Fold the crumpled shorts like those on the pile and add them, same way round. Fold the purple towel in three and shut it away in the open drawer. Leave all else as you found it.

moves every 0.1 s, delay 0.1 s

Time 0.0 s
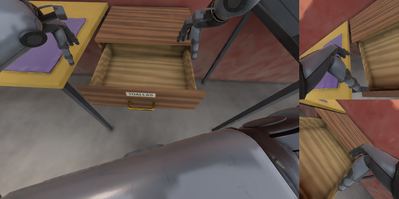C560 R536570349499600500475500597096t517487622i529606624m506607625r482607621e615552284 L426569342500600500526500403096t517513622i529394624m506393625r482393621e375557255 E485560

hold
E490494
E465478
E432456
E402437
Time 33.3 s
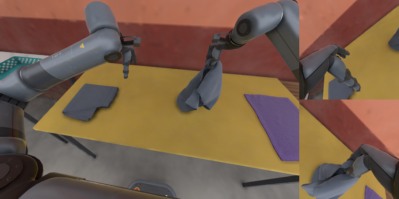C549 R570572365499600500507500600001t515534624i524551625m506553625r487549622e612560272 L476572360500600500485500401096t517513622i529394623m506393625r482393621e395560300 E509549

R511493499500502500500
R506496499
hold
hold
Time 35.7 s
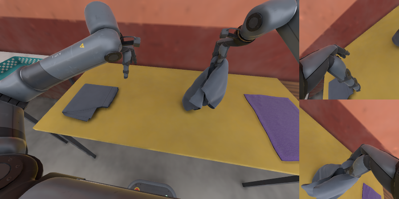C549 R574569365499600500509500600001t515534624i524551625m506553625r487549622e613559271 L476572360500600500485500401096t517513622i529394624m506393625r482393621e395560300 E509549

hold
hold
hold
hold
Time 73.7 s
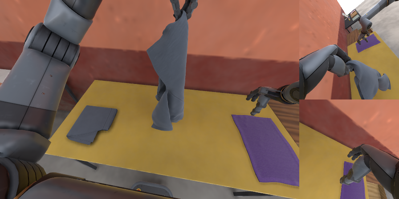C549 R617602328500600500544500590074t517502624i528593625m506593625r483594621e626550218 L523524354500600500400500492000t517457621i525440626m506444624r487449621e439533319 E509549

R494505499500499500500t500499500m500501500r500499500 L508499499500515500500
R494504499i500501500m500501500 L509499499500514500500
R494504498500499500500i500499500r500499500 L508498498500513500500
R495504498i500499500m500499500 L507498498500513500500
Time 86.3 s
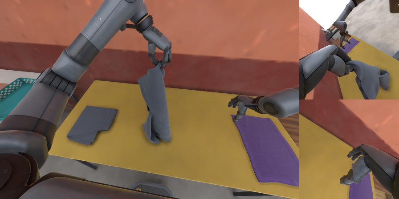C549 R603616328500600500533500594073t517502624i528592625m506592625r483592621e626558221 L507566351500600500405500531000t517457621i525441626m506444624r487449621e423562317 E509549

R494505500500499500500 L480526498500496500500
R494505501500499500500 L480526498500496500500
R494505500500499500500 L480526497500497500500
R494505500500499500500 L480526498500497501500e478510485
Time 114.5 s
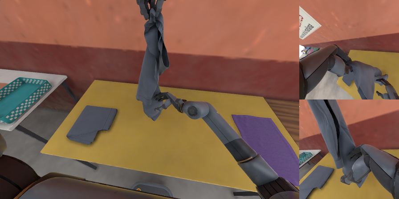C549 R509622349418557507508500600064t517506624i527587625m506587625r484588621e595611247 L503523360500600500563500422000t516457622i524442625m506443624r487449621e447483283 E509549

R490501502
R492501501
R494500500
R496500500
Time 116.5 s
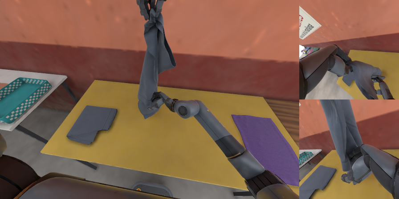C549 R500623350419558506507499600053t517512624i527582625m506582625r484582621e590612252 L503523360500600500563500422000t516457622i524442625m506443624r487449621e447483283 E509549

R497500500t500508499i500495499m500497499r500495500
Rt500501500i500498500m500498500r500499500
Rt500506500i500496500m500497500r500497500
Rt501513498i499493499m500495499r500495500
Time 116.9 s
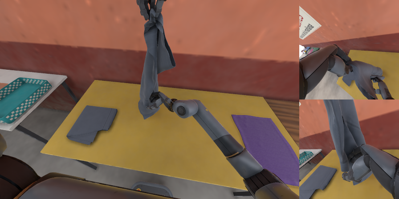C549 R499623350418558506507500600046t517516623i526579625m506579624r485578621e589612253 L503523360500600500563500422000t516457622i524442625m506443624r487449621e447483283 E509549

Rt500501500i500499500m500499500r500498500
Rt500506500i500495500m500497500r500495500
Rt501512498i499491499m500495500r500496500
Rt502523494i499486497m500492498r500496500
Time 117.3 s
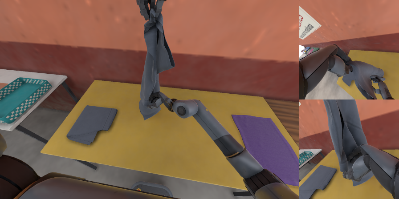C549 R499623350418558506507500600034t517524623i526573625m506575624r485573621e589612253 L503523360500600500563500422000t516457622i524442625m506443624r487449621e447483283 E509549

Rt502523493i499486497m500490498r500495500
Ri499490498m500492499r501494500
Rt500505499m500494500r501494500
Rt500501500m500496500r500495500
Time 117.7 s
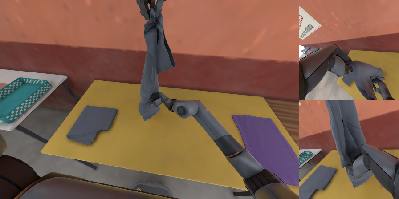C549 R499623350419558506507500600001t519545618i525560622m506564623r486566621e589612253 L503523360500600500563500422000t516457622i524442625m506443624r487449621e447483283 E509549

Rt500500501i500496500r500495500
Rt500502500i500495499m500497500
Rt500504499i500494499m500497500r500497500
Rt501508498i499492498m500496500r500497500
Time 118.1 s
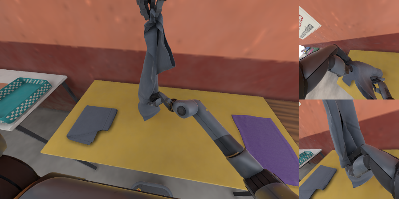C549 R499623350419558506507500600000t518544619i525559623m506561623r486560621e589612253 L503523360500600500563500422000t516457622i524442625m506443624r487449621e447483283 E509549

R500500499t502513495i499489497m500495499
Rt502515494i499488496m500494498r500497500
Rt502516493i499487495m500493498r500497500
Rt502517493i499486495
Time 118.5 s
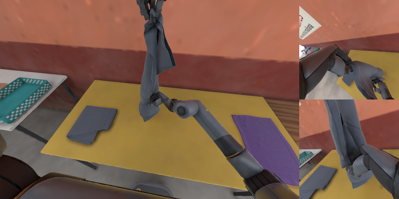C549 R499623350419558506507500600000t518545620i525559624m506559623r487557621e589612253 L503523360500600500563500422000t516457622i524442625m506443624r487449621e447483283 E509549

Rt502517492m500493497r500498500
Rt502517492i499485494m500493497r500498500
Rt502518492i499484494m500492497
hold
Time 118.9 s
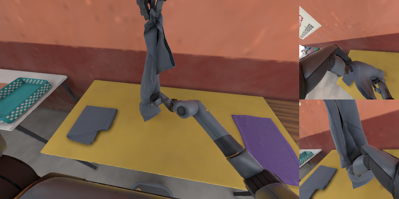C549 R499623350419558506507500600000t518545620i525559624m506558624r487555621e589612253 L503523360500600500563500422000t516457622i524442625m506443624r487449621e447483283 E509549

Rr500499500
Rt503519491i499483493m500491496r500499500
R499499499
Rr500499500
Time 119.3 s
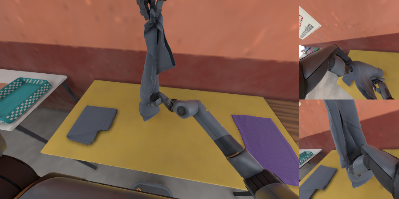C549 R499623350419558506507500600000t518545620i525559624m506558624r487553621e589612253 L503523360500600500563500422000t516457622i524442625m506443624r487449621e447483283 E509549

R500500499
hold
hold
hold
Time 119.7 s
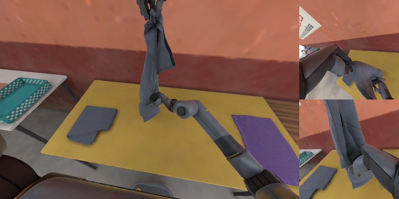C549 R499623350419558506507500600000t518545620i525559624m506558624r487553621e589613253 L503523360500600500563500422000t516457622i524442625m506443624r487449621e447483283 E509549

hold
hold
hold
hold
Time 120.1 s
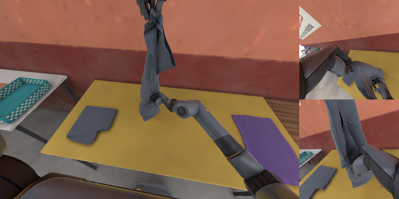C549 R499623350419558506507500600000t518545620i525559624m506558624r487553621e589613253 L503523360500600500563500422000t516457622i524442625m506443624r487449621e447483283 E509549

hold
hold
R504499499 L500499500500502500500
R509498499500500499500 L499499500500503500500
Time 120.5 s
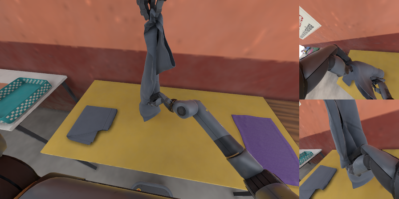C549 R499623350419558506507500600000t518545620i525559624m506558624r487553621e589613253 L503523360500600500562500422000t516457622i524442625m506443624r487449621e447483283 E509549

R513497499499500498500 L498499500500504499500
R514496499499500498500 L498499500501505499500
R516496498500501498500e508497495 L498499500501506500500
R518495498500501497500e509497494 L497499500500507500500
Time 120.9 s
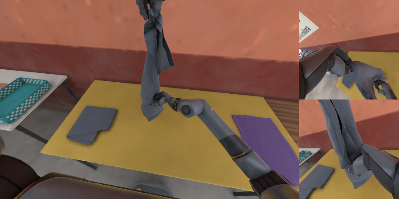C549 R505622350420560506508500600000t518545620i525559624m506558624r487553621e592611252 L502523360500600500557500418000t516457622i524442625m506443624r487449621e444483283 E509549

R521494498500500497500e511494495 L497498501500508500500
R522493498500500497500 L497499501500508500500
R525493499500501496500 L497500501501509499500
R526492499499501496500 L496500501501510499500
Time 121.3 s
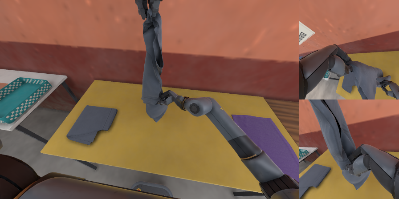C549 R514620349423563507509500600000t518545620i525559624m506558624r487553621e597608249 L501523361500600500547500412000t516457622i524442625m506443624r487449621e440483282 E509549

R527490499499500495500 L495499501500510500500
R527489499499500495500 L495499502500511500500
R528489499500501495500e512489495 L496500502500512500500
R527489499500501495500e511490495 L496500501500512499500
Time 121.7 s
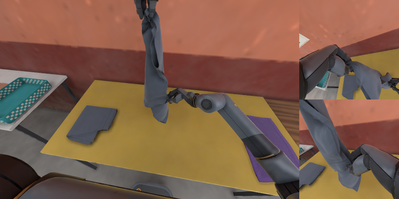C549 R526616349428569507510500600000t518545620i525559624m506558624r487553621e604603247 L499523362500600500532500405000t516457622i524442625m506444624r487449621e434484283 E509549

R526487499499500495500e512488497 L495499501500511499500
R526486500499500494500 L495499501501512500500
R525485500499501493500 L495499502501512500500
R524484500499501493500 L495499502500512500500e487503499
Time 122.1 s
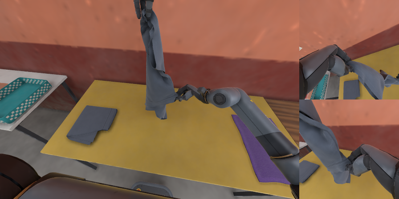C549 R538611348434575507510500599000t518545620i525559624m506557624r487553621e609598246 L497523363500600501515501401000t516457622i524442625m506444624r487449621e428486283 E509549

R523483500499500494500 L495499501500512500500e488503499
R522482500500500494500 L495499501500512499500e487505499
R522482500500501494500 L495500501500512499500
R521480501499501493500 L495500501500513500500
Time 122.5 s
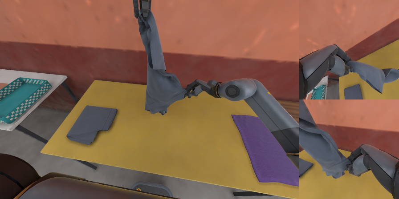C549 R548604348441581507511500599000t518545620i525559624m506557624r487553621e614591245 L495524364500600500497500400000t516457622i524442625m506444624r487449621e422488283 E509549

R520479501499500493500 L495499502500513500500
R520479502499500494500 L495499502500512499500
R520477502499501494500 L495499502500511499500
R520475501499501494500 L495499501500511500500
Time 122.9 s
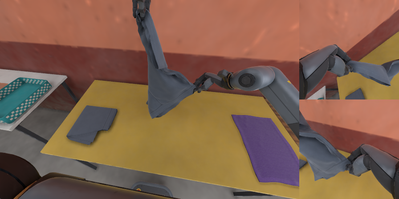C549 R557595349450586506512501599000t518546620i525559624m506557624r487553621e617584247 L493524364500600500478500402000t516457622i524442625m506444624r487449621e417491284 E509549

R520473501499501493500e505485505 L495499501500512500500
R519472501499501493500 L495499501500512500500
R517471502499501494500 L495499502500512499500
R515471502499500494500 L494500502500511499500
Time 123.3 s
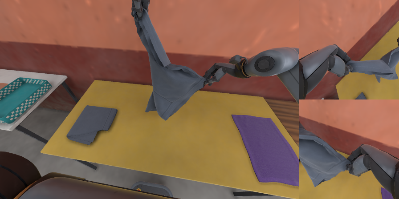C549 R566583349458591505514501599000t518546620i525559624m506557624r487553621e620576249 L491524365500600500461500408000t517457622i524442625m506444624r487449621e413494285 E509549

R513471502500500494500 L494499502500511500500
R512470501500501493500 L494500502500511500500e496503501
R511470501499501494500 L495499501500511500500
R510470502499501494500 L495499501500511500500
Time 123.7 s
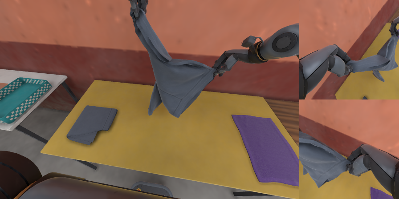C549 R571571350467594505514500599000t518546620i525559624m506557624r487553621e621568253 L489524366500600500446500416000t517457622i524442625m506444624r487449621e410496285 E509549

R508471502499501495500 L495500501500510500500
R507472503499501495500 L495500502500509499500
R506474503500500495500 L495499502500508500500
R504476503500500496500 L495499501500507500500
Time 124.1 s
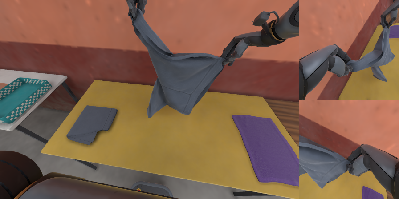C549 R575559351474597504515500599000t518546620i525559624m506557624r487553621e620560258 L487525367501600500435501424000t517457622i524442625m506444624r487449621e409498287 E509549

R504478502499501497500 L496499500500506500500
R503480502500501497500 L497499500500506500500
R502482502500500497500 L497499501500506500500
R502484502500500497500 L497500501500505500500
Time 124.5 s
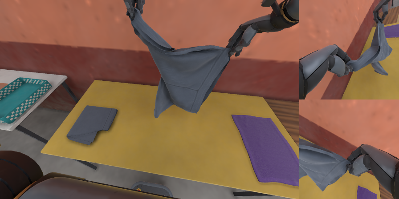C549 R577550352479598503516500599000t518546620i525559624m506557624r487553621e619554262 L485524368500600500428500431000t517457622i524442625m506444624r487449621e408500288 E509549

R501486501500501497500 L498500501500504500500
R500489501 L498499500500503500500
R500493500500500499500
hold
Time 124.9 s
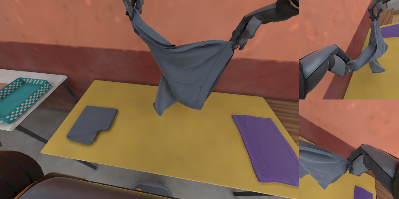C549 R577545353483598503517500599000t518546620i525559624m506557624r487553621e617550265 L484524368500600500424500435000t517457622i524442625m506444624r487449621e408501289 E509549

hold
hold
hold
hold
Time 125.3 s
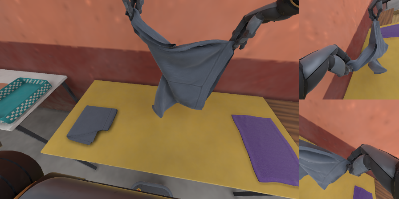C549 R577545353483598503516500599000t518546620i525559624m506557624r487553621e617550265 L484524368500600500424500435000t517457622i524442625m506444624r487449621e408501289 E509549

hold
hold
hold
hold
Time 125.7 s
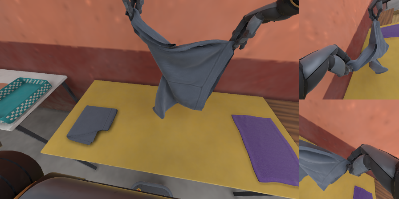C549 R577545353483598503516500599000t518546620i525559624m506557624r487553621e617550265 L484524368500600500424500435000t517457622i524442625m506444624r487449621e408501289 E509549

hold
hold
hold
hold
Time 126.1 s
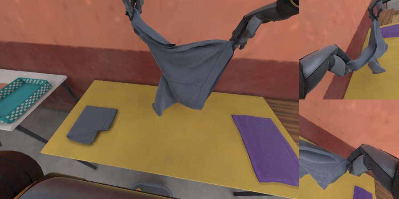C549 R577545353483598503516500599000t518546620i525559624m506557624r487553621e617550265 L484524368500600500424500435000t517457622i524442625m506444624r487449621e408501289 E509549

hold
hold
hold
hold
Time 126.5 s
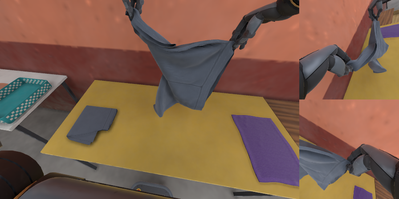C549 R577545353483598503516500599000t518546620i525559624m506557624r487553621e617550265 L484524368500600500424500435000t517457622i524442625m506444624r487449621e408501289 E509549

hold
hold
hold
hold
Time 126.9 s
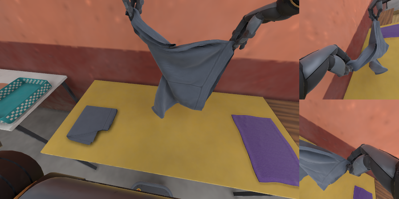C549 R577545353483598503516500599000t518546620i525559624m506557624r487553621e617550265 L484524368500600500424500435000t517457622i524442625m506444624r487449621e408501289 E509549

hold
hold
hold
hold
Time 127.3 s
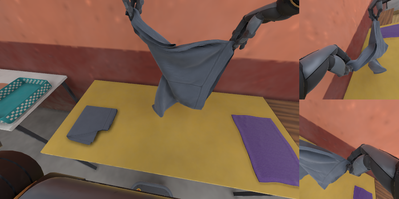C549 R577545353483598503516500599000t518546620i525559624m506557624r487553621e617550265 L484524368500600500424500435000t517457622i524442625m506444624r487449621e408501289 E509549

hold
hold
hold
hold
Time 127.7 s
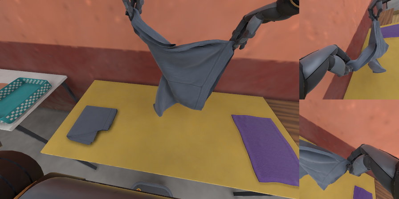C549 R577545353483598503516500599000t518546620i525559624m506557624r487553621e617550265 L484524368500600500424500435000t517457622i524442625m506444624r487449621e408501289 E509549

hold
hold
hold
hold
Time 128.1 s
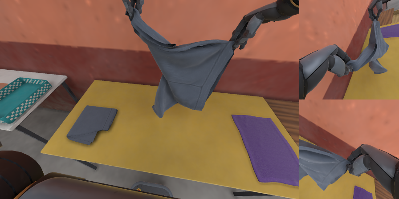C549 R577545353483598503516500599000t518546620i525559624m506557624r487553621e617550265 L484524368500600500424500435000t517457622i524442625m506444624r487449621e408501289 E509549

hold
hold
hold
hold
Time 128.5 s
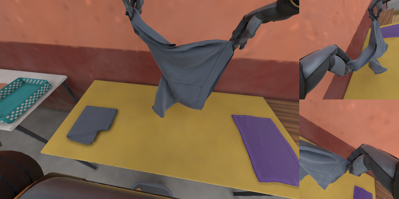C549 R577545353483598503516500599000t518546620i525559624m506557624r487553621e617550265 L484524368500600500424500435000t517457622i524442625m506444624r487449621e408501289 E509549

hold
hold
hold
hold
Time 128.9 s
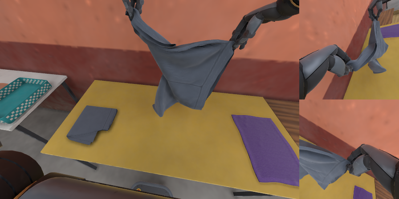C549 R577545353483598503516500599000t518546620i525559624m506557624r487553621e617550265 L484524368500600500424500435000t517457622i524442625m506444624r487449621e408501289 E509549

hold
hold
hold
hold
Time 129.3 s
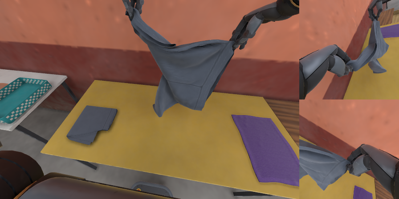C549 R577545353483598503516500599000t518546620i525559624m506557624r487553621e617550265 L484524368500600500424500435000t517457622i524442625m506444624r487449621e408501289 E509549

hold
hold
hold
hold
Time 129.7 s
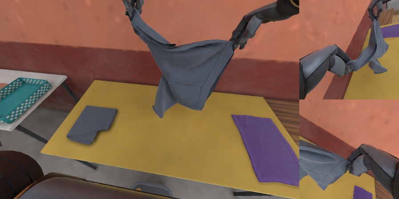C549 R577545353483598503516500599000t518546620i525559624m506557624r487553621e617550265 L484524368500600500424500435000t517457622i524442625m506444624r487449621e408501289 E509549

hold
hold
hold
hold
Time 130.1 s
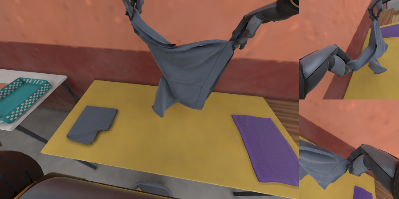C549 R577545353483598503516500599000t518546620i525559624m506557624r487553621e617550265 L484524368500600500424500435000t517457622i524442625m506444624r487449621e408501289 E509549

hold
hold
L499500500500498500500
R500498499 L499501500500494500500
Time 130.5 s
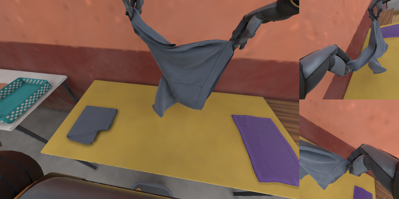C549 R577545353483598503516500599000t518546620i525559624m506557624r487553621e617550265 L484524368500600500424500435000t517457622i524442625m506444624r487449621e408501289 E509549

L498501499500491500500
R500498499 L498501499500489500500e499495493
R500498499 L498502499500487500500
L498503499500485500500
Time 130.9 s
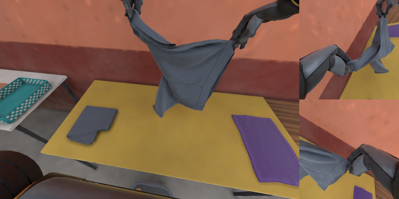C549 R577544353483598503516500599000t518546620i525559624m506557624r487553621e617550265 L484525368501600500435500424000t517457622i524442625m506444624r487449621e407500287 E509549

R501498499 L497503500500483500500
L497502500500482500500
R500497499 L498503500500482501500
R500497499 L498503500500482501500e506492495
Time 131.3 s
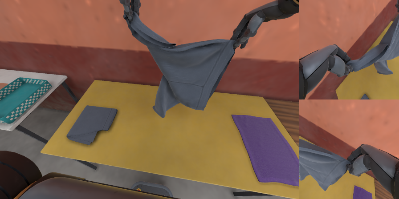C549 R577544353483598503516500599000t518546620i525559624m506557624r487553621e617550265 L483527368501600500456500410000t517457622i524442625m506444624r487449621e407498285 E509549

L498502500500482500500
R501498499 L498501499501482500500
L498502499501482501500
R501498499 L498503500500482501500
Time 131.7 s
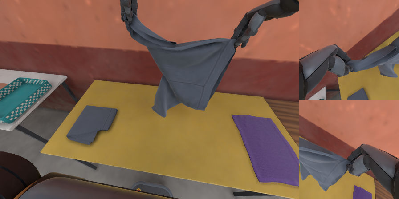C549 R578543353483598503516500599000t518546620i525559624m506557624r487553621e617549266 L482528369500600501482501402000t516457622i524442625m506444624r487449621e409495283 E509549

R501498500 L499502500500482500500
R501497500 L499502500500482500500e513491499
L500502500500482500500
R500498499 L500501499500482500500
